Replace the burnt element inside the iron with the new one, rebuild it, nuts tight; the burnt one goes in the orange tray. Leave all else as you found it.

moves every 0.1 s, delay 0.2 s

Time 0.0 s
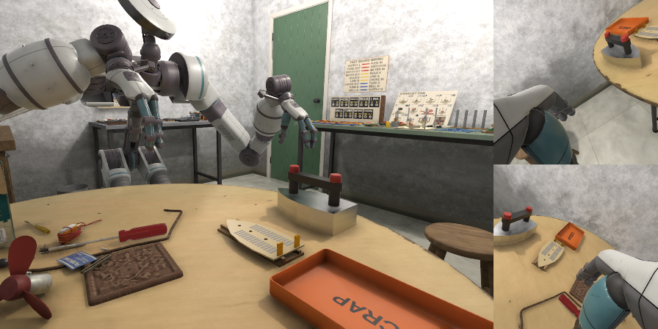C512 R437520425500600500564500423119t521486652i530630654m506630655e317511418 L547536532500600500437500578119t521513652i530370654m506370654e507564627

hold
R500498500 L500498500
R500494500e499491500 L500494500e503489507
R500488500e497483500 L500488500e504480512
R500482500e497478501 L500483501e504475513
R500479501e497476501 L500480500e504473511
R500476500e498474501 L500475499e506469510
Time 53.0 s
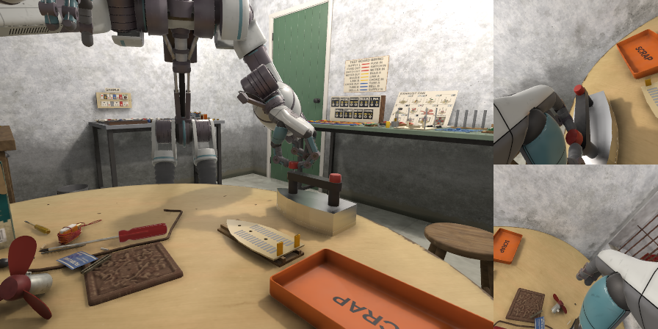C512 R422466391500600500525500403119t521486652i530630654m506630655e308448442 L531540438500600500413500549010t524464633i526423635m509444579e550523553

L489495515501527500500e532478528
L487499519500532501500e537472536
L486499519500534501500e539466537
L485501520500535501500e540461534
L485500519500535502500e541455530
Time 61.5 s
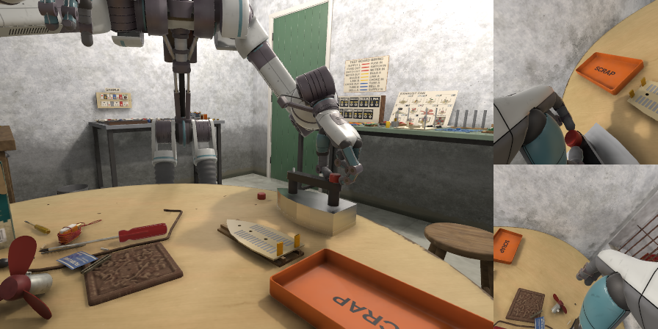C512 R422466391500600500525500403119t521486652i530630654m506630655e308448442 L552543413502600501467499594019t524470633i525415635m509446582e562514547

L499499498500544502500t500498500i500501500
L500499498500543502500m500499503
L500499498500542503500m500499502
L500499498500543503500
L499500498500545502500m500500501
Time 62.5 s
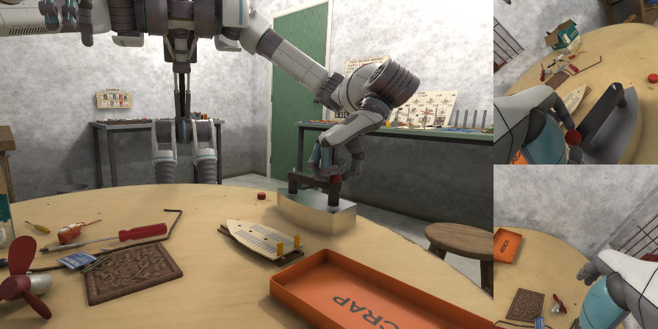C512 R422466391499600500525500403119t521486652i530630654m506630655e308448442 L551543412500600499598500518015t524467633i526417635m509446593e583489526

L500500501501505500500t500500498i500502497m500500497
L500500502501500500500t500498497i501505496m500501496
L501500502501479499500m500500496
L501500500500456499500t501496499i501504499m500500496
L502499501499449500500t501495499i500503500m500500496
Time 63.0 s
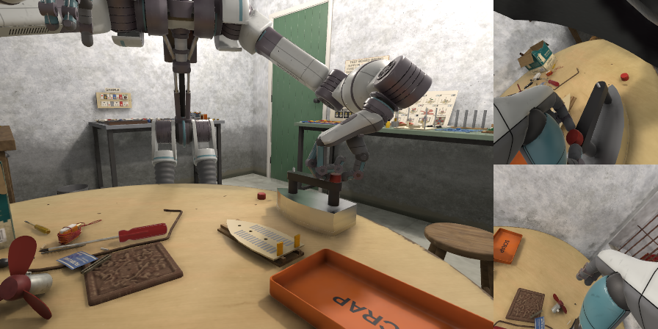C512 R422466391500600500525500403119t521486652i530630654m506630655e308448442 L551543411500600500600500499011t524465632i526421634m509446590e580488516

L501499502498451500500m500500496
L501499502498454500500t501494499i500504499m500500496
L499499502498456500500i501505499m500500496e495513538
L498500501498457500500m500500496e474535532
L499500502498457500500t502494498m500500496e465542525
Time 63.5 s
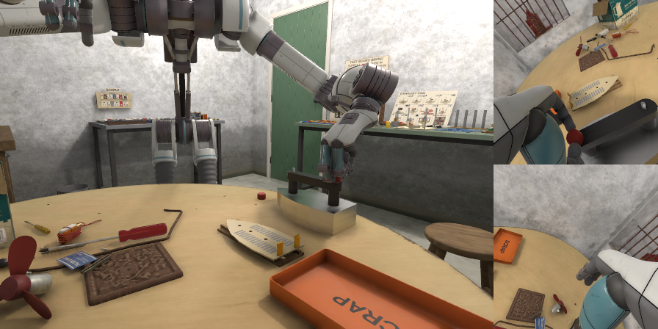C512 R422466391500600500525500403119t521486652i530630654m506630655e308448442 L552543412501600501564499577010t523463633i526421634m509446583e585490539

L499500502499455500500m500499497
L499500502500454499500
L498500502500450498500e452541498
L498500501500445498500
L498500501500442498500
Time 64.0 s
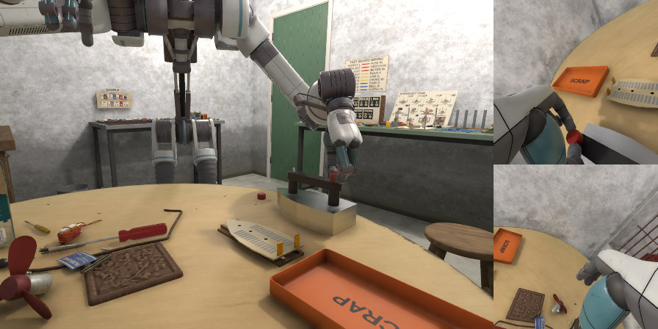C512 R422466391500600500525500403119t521486652i530630654m506630655e308448442 L553543413499600501486499599010t523463633i526421635m509445579e570508550

L497500501500443497500
L498499500500460497500
L498499499501483497500
L499500500501496498500
L500500500
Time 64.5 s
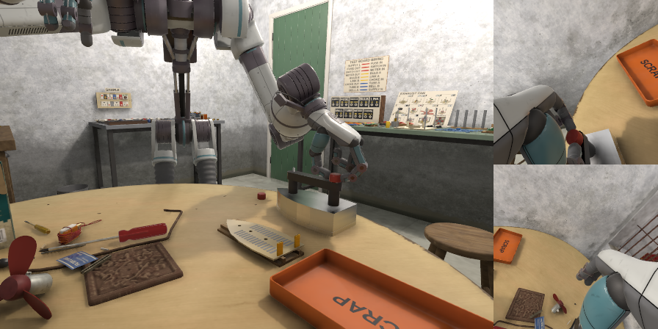C512 R421466391500600500525500403119t521486652i530630654m506630655e308448442 L552542413499600499415499553010t523463633i526421635m509445579e539527538

Lt502495499
Lt500498499i500502499
L500500499501498500500t499500500i500499500
L500500499500497500500t500501500
L500500500500499500500i500499500
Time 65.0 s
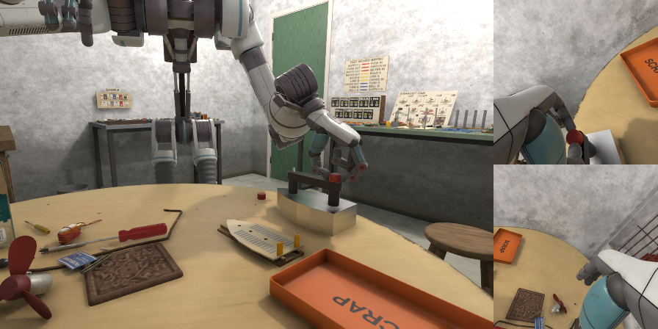C512 R422466391500600500525500403119t521486652i530630654m506630655e308448442 L552542414500600500414500551010t523463633i526421635m509445579e538527537

L500500500500518500500t501501500i500499500e522492515
L501500498500543500500t501503500i500498500
L502500499500555500500t500506501i499496499
L502499500499557501500
L502499499499554502500t500502500i499497500m500501505
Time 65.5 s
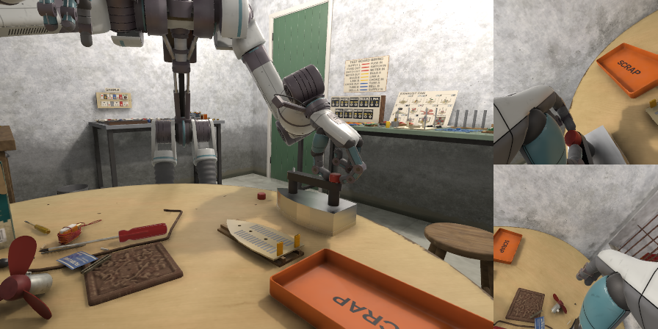C512 R421466391500600500525500403119t521486652i530630654m506630655e308448442 L552543413502600501440500580014t523466633i526418635m509445579e547523542

L501499498499549503500m500500507
L500499498500546503500m500500507
L501499498500545502500t501499500m500500508
L501499498499544502500m500500507
L500500499500545503500
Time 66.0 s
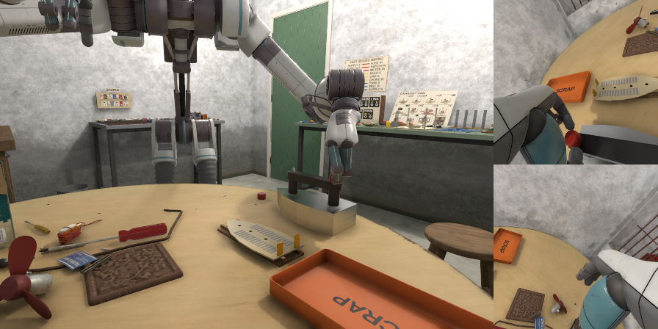C512 R422466391500600500525500403119t521486652i530630654m506630655e308448442 L552543412502600501530499595019t523469633i525415635m509445586e575503548

L499499498501546502500m500500503
L499499498501547501500t500499500i500501500
L498500498501552501500t500495500i501505500
L498499499501555502500t500492500i501508500
L498498499501538501500t500490500i501510500
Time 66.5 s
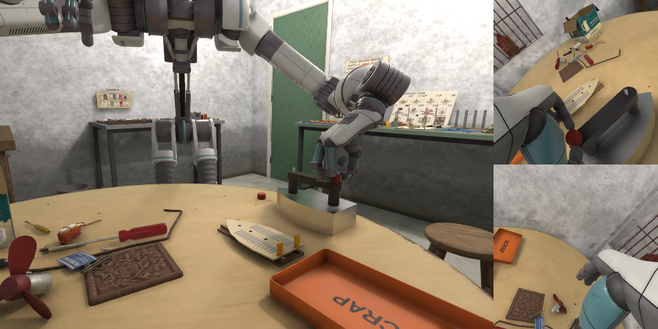C512 R422466391499600500525500403119t521486652i530630654m506630655e308448442 L552543412501600499592499539018t524468633i525415635m509446593e582492533

L499499499501516500500t500501499i500501499
L499499501501505500500t500500498i500500498m500500497
L500500501501500500500t501497497i501502497m500501496
L501500500501479500500
L502500500500456500500t501494498i501505499m500500496
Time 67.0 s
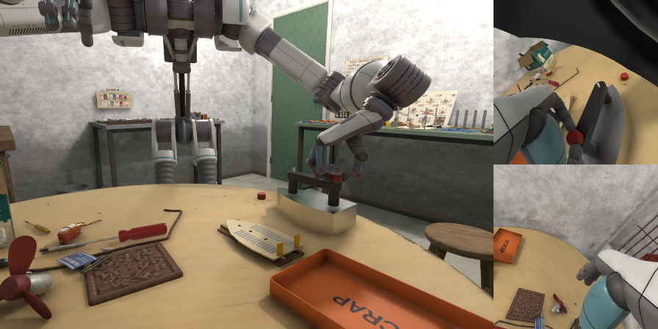C512 R422466391500600500525500403119t521486652i530630654m506630655e308448442 L551542411500600499600500494012t524465633i526420634m509445591e579490516

L502499502500448500500m500500496
L501499503499449500500m500500496
L500499502498452500500i500505499m500500496e501509546
L499499501498454500500t501494499m500500496e480529539
L499500502499454499500m500500496e465543531
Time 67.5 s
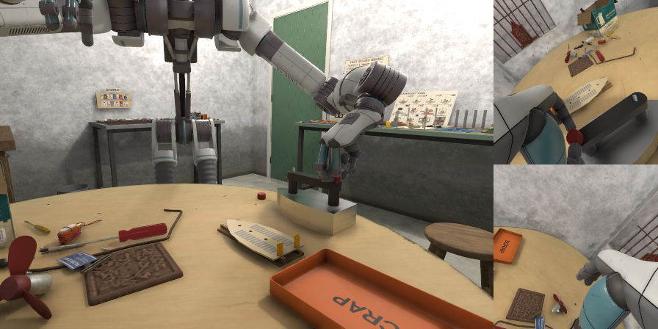C512 R422466391500600500525500403119t521486652i530630654m506630655e308448442 L552543412500600501574499567010t524463632i526421634m509446585e582493535

L500500503499453499500e463540524
L499500503499453499500m500499497
L499500502499451498500
L499500502500447498500e444541492
L498500502500444498500
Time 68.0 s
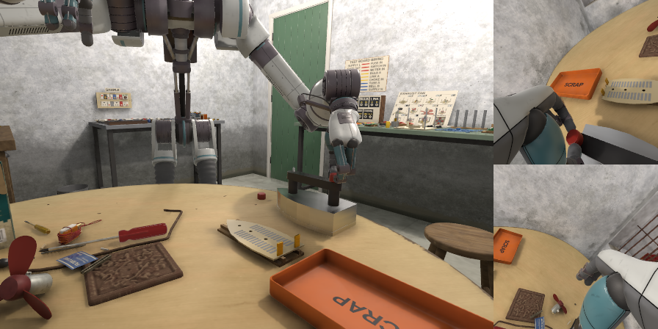C512 R422466391500600500525500403119t521486652i530630654m506630655e308448442 L552542413499600501497499600009t523463633i526421635m509445580e568510549

L498500501500442498500
L498499501501447497500t502496499i501503499m500499500
L498499500501468497500t500499500i500501500m500499500
L499500499501488498500t500501500i500499500m500501500
L500500500501496498500m500501500
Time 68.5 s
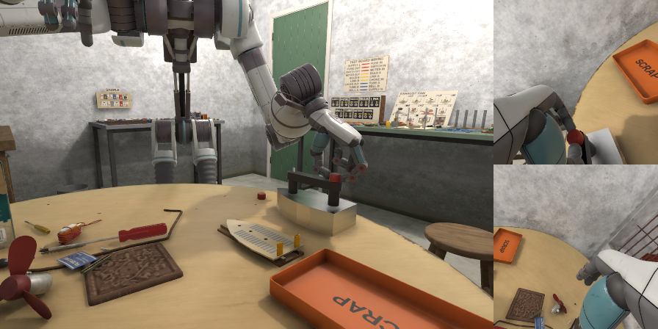C512 R421466391500600500525500403119t521486652i530630654m506630655e308448442 L552542413499600500416499554010t523463633i526421635m509445579e536528538

L501500500501505499500i500499500e509497504
L501501499500529499500t500501500i500499500
L501501499500549500500t500505501i499496500
L502500499500557501500t500506501i499496499
L502498499499557502500t500503500i499496500m500500502
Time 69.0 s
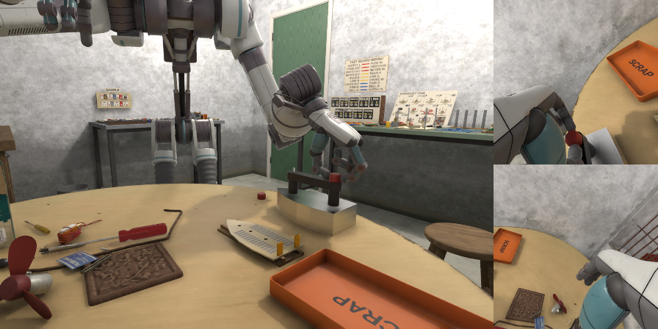C512 R421466391500600500525500403119t521486652i530630654m506630655e308448442 L552543413501600501430500572013t523465633i526419635m509445579e538527539

L501499499499553502500t501500499i500498500m500500507
L500499498499549502500m500502509
L500499497500547503500m500501509
L500499498500546503500m500500507e529471483
L501499498500546502500
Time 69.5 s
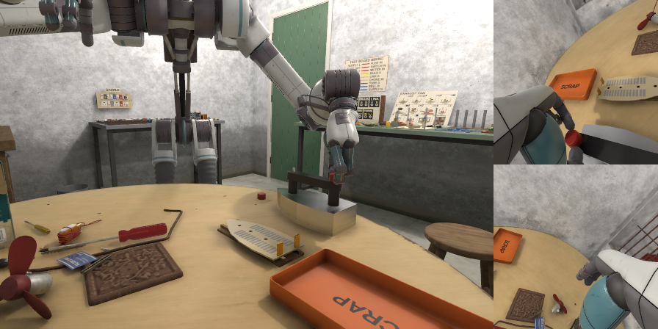C512 R422466391500600500525500403119t521486652i530630654m506630655e308448442 L552543412503600501521499598018t524469633i525415635m509447587e569508549

L500499499500547502500m500499503
L499498498500549502500e503488458
L498500498501552502500t500496500i500504500
L497500498501556501500t501493500i501507500
L498498498501544501500t500490500i501510500
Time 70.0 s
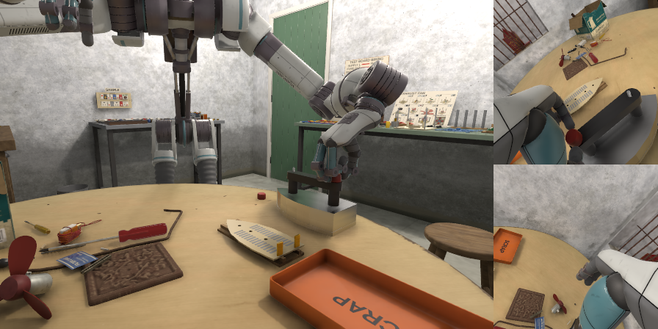C512 R422466391499600500525500403119t521486652i530630654m506630655e308448442 L552543412501600499589499545018t524469633i526415635m509446593e579497534

L499498499501521501500t500501500i500500499
Lt500500499i501502498m500500498
Lt500498497i501504496m500501496
Lt501496498i501506498
Lt501495499i501505499m500500496
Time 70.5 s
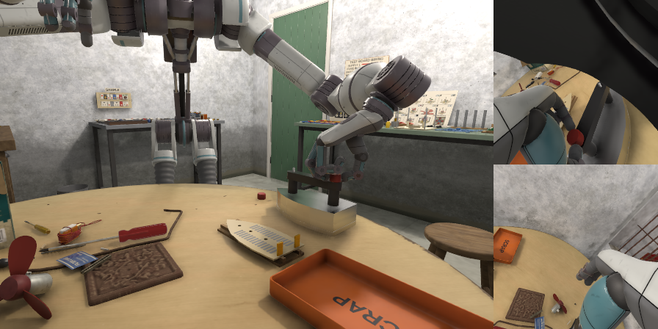C512 R422466391500600500525500403119t521486652i530630654m506630655e308448442 L551542411500600499600500496013t524465633i526419635m509446592e576493517

L500500500501485500500t501497500i501503500m500500496
L501500500501461499500i500503499m500500496
L502500502500448499500t500496498i500503499m500500496
L502500503499448500500t501495498m500500496
L501500502498451500500t501495498i501504498m500500496e498514548
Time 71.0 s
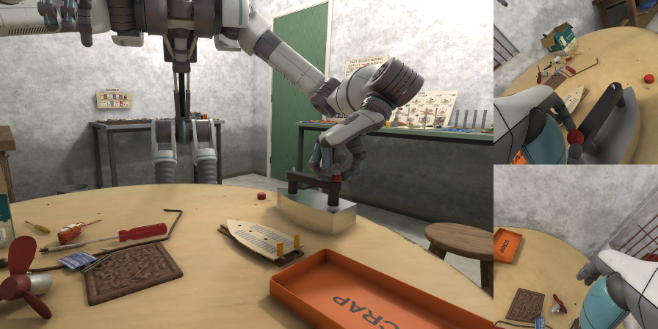C512 R422466391500600500525500403119t521486652i530630654m506630655e308448442 L552543411501600501594499533010t524464633i526422634m509446585e578494523

L500500502498452500500m500500496e481527541
L500500502498453500500t502495499i501505499m500499497e472533533
L500499502499452499500
L499499502499451499500m500498499e464533516
L499500502499450499500
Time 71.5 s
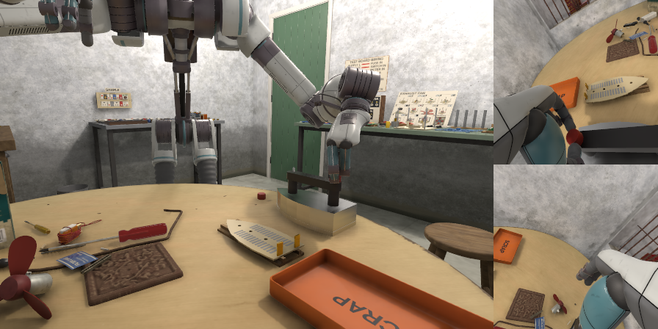C512 R422466391500600500525500403119t521486652i530630654m506630655e308448442 L553543412499600501532499595009t523463632i527422634m509446580e572505546

L499500502499447498500t502493498i501506498
L498500502500445497500
L498500502500443498500
L498499501501448498500t501496499i500504499
L498499500501468498500t500499500i500501500
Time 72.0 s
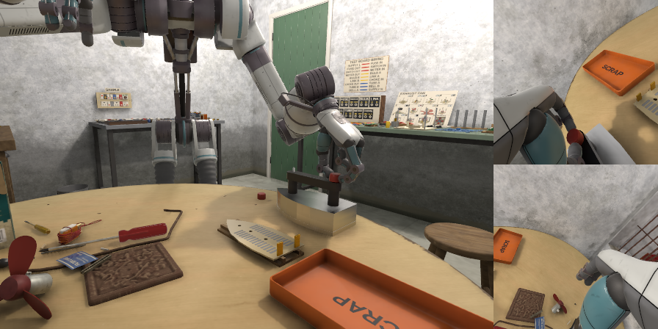C512 R422466391500600500525500403119t521486652i530630654m506630655e308448442 L552542413498600500439499579010t524463633i527422635m509444579e548524546

L499500499501488497500t500501500i500499500
L500500500501496498500
L500500500501505499500t501501499i500499499
L501501499500528500500i500499500
L501501498500549500500t501504501i500496500e555479536
